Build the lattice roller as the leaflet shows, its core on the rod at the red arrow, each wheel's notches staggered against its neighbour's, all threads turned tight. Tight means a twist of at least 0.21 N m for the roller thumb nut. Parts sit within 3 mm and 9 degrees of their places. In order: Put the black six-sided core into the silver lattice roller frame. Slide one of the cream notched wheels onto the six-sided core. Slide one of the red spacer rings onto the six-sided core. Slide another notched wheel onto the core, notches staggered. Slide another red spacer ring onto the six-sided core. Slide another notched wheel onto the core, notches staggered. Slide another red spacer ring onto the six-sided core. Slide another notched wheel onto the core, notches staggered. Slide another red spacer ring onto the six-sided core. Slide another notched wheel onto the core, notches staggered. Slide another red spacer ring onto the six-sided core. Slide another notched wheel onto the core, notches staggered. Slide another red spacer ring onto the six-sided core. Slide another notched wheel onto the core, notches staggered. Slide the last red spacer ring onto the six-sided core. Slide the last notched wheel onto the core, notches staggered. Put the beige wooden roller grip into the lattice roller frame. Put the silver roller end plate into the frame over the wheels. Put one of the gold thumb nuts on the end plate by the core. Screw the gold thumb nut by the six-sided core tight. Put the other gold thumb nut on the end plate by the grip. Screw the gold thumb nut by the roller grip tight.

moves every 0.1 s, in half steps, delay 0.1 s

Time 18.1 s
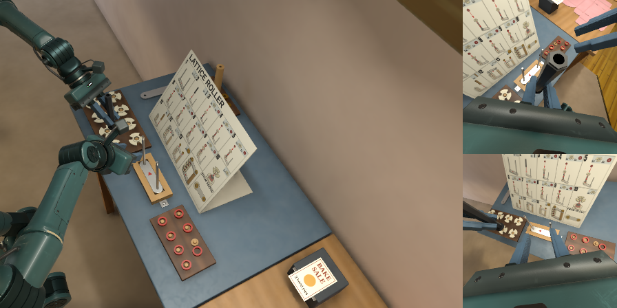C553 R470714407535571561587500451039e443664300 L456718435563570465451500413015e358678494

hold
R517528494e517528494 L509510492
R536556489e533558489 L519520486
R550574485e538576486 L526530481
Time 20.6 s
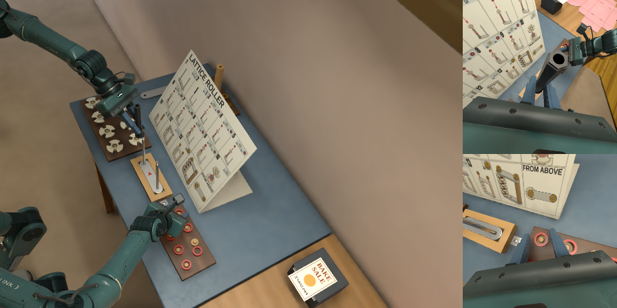C553 R503773399534570563587501451039e458702302 L474728437561570463448500415015e372688490

L501516502
L500518500
L500522500
L500524500
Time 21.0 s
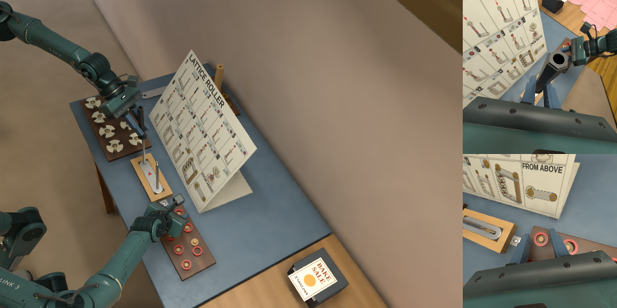C553 R503773399534570563587501451039e458703302 L475732438561570463448500415015e373690490

L500516500
hold
hold
hold
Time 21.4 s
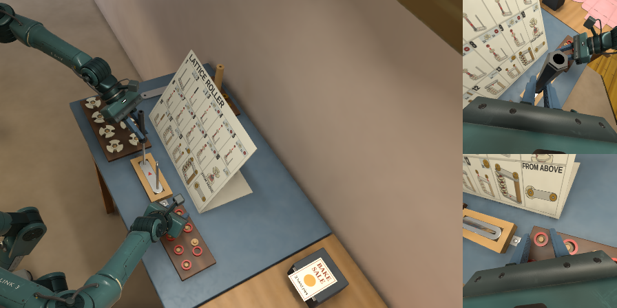C553 R503773399534570563587501451039e458703302 L475735438561570463448500415015e373692490

L500526500
L500552500
L499564498
L499566498e504520500
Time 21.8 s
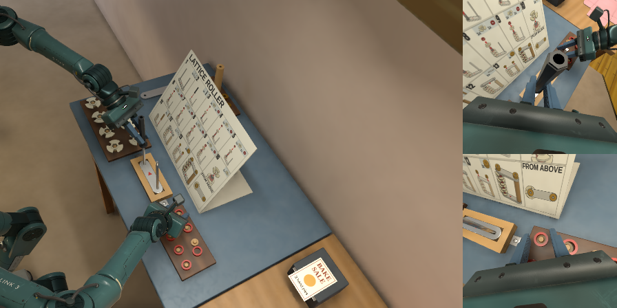C553 R503773399534570563587501451039e458703302 L475743438561570463448500415015e374694490

L500568500
L500566500
L500566500
L500562500
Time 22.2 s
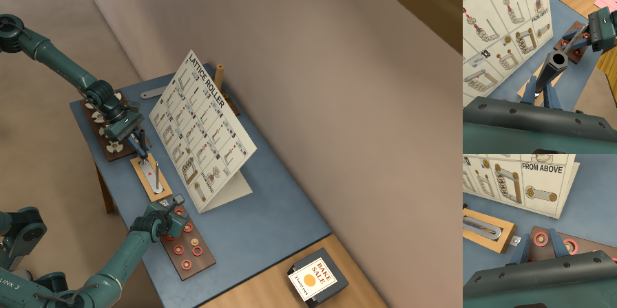C553 R503773399534570563587501451039e458703302 L475758438561570463448500415015e375700490

L498548501
L500530500
L500514500
hold
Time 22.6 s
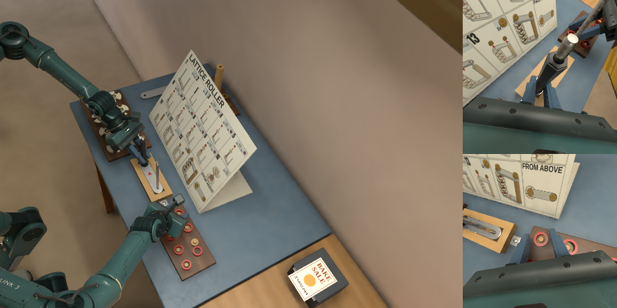C553 R503773399534570563587501451039e458703302 L475767438561570463448500415015e377706489

hold
L500500500500500500540
L500500500500500500540
L500500500500500500540
L500500500500500500537
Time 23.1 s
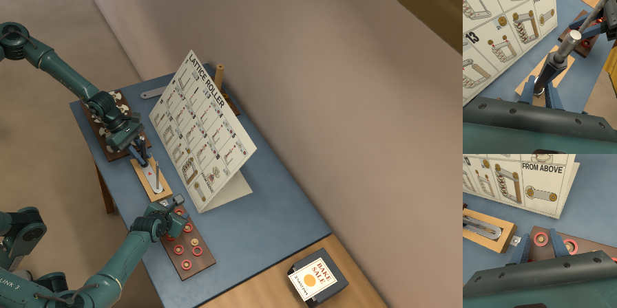C553 R503773399534570563587501451039e458703302 L475767438561570463448500415025e377706489

hold
hold
hold
hold
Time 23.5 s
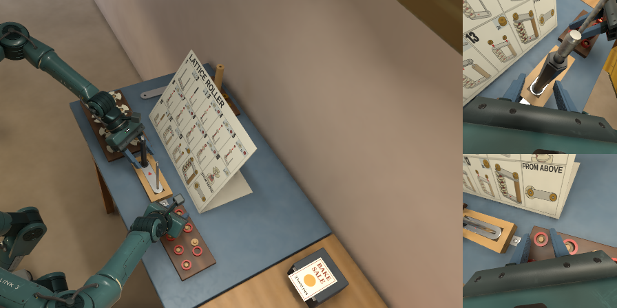C553 R503773399534570563587501451039e458703302 L475767438561570463448500415061e377706489

L497500502
L483496511
L468490520
L455488530
